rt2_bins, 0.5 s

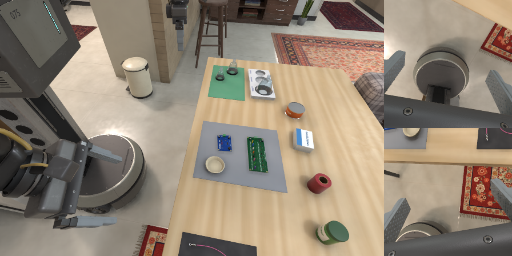R 453 -483 186, 53 17 -83, 12 -98 -13, 110. L 580 65 238, 0 0 -100, 0 -100 0, 110. Camera 608 -630 536, 2 65 -76, 100 -2 1

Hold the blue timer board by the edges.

0 132 137 102 136 89 117 0 128 128 128 128 128 128 0
